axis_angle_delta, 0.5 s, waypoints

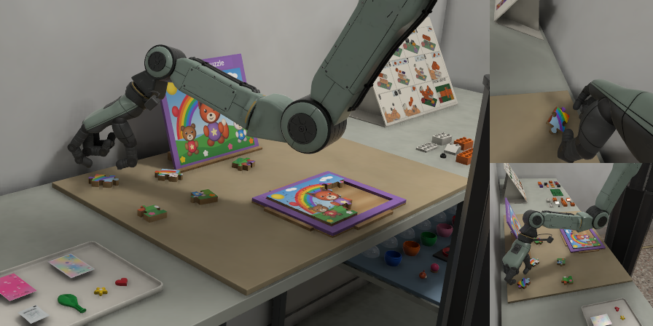R 669 -176 38, 0 1 -100, 100 8 0, 30, tips 21 22 129, 22 90 131, 8 52 89, -13 48 80. Base. Camera 238 1184 585, 9 -93 -35, -99 -12 6

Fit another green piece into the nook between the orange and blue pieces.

position: -0.4 0.5 -2.0; rotation: 0.09 0.16 -0.98 0.5; thumb: 0.0 0.0 0.1; middle: 0.0 0.0 0.0; ring: 0.0 0.0 0.0
base: 0.0 0.0 0.0
